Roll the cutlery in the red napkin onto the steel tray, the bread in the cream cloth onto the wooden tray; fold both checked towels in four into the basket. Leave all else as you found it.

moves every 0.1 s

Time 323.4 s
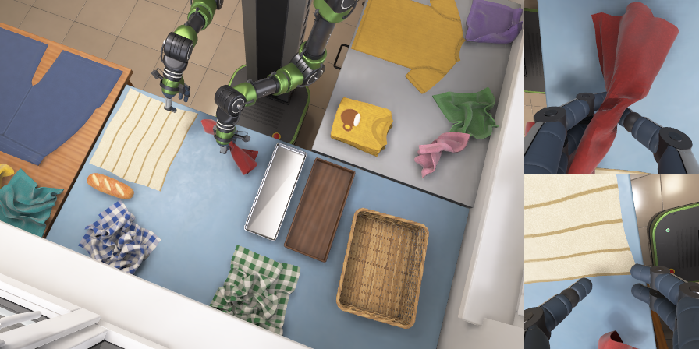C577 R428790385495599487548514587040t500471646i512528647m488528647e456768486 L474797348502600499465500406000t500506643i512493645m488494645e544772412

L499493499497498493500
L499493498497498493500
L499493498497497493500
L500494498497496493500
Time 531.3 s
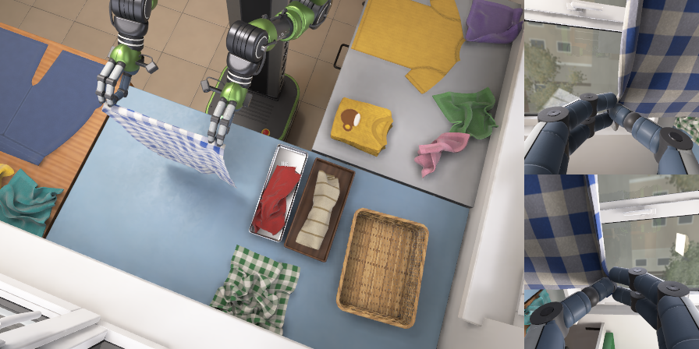C577 R410694341465512407495401488000t500494643i512506644m488507644e435712466 L477693316465512407504599512000t500506642i512497644m488495644e540712426

hold
hold
hold
hold
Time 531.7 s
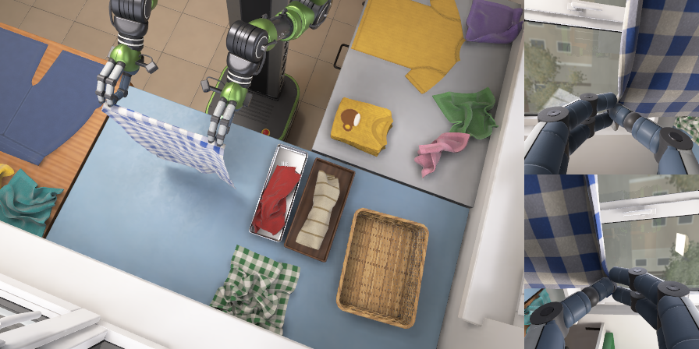C577 R409694341465512407495401488000t500494643i512506644m488507644e435712466 L477693316465512407504599512000t500506642i512497644m488495644e540712426

hold
hold
hold
hold
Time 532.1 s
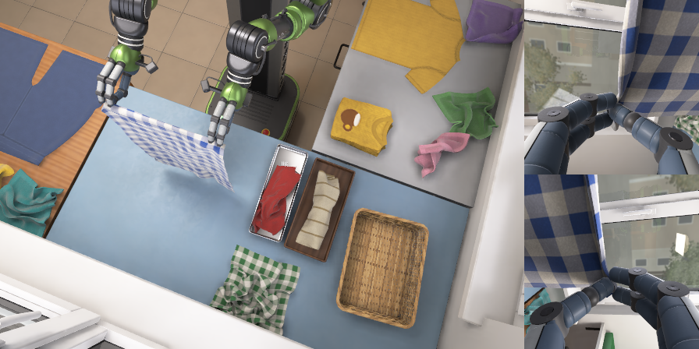C577 R409694341465512407495401488000t500494643i512506644m488507644e435712466 L477693316465512407504599512000t500506642i512497644m488495644e540712426

hold
hold
hold
hold
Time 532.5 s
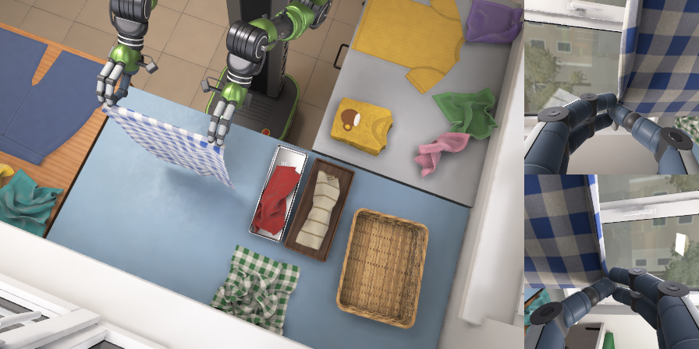C577 R409694341465512407495401488000t500494643i512506644m488507644e435712466 L477693316465512407504599512000t500506642i512497644m488495644e540712426

hold
hold
hold
hold
